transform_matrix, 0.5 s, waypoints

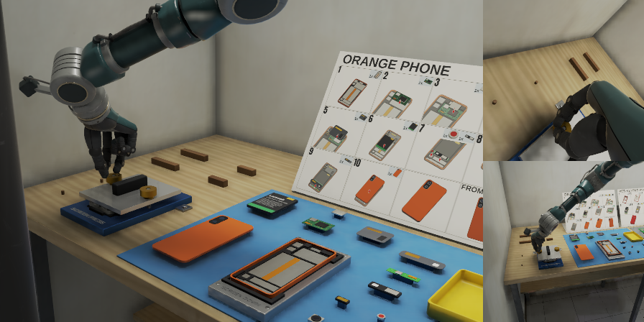R 472 -347 61, 1 0 -100, 62 -79 1, 5, tips 16 40 122, 22 51 123, 7 70 124, -10 41 59, -21 41 54. Base. Camera -471 23 409, 77 -55 -31, -58 -81 1
matrix: 0.787 0.617 0.011 0.472 0.617 -0.787 -0.001 -0.347 0.008 0.007 -1.000 0.061; gripper: 0.005; thumb: 0.016 0.040 0.122; index: 0.022 0.051 0.123; middle: 0.007 0.070 0.124; ring: -0.010 0.041 0.059; little: -0.021 0.041 0.054
base: 0.000 0.000 0.000

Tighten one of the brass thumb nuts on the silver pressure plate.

matrix: 0.759 0.651 0.016 0.472 0.651 -0.759 0.003 -0.347 0.013 0.008 -1.000 0.061; gripper: 0.000; thumb: 0.017 0.050 0.118; index: 0.022 0.050 0.122; middle: 0.006 0.060 0.122; ring: -0.010 0.043 0.058
base: 0.000 0.000 -0.001
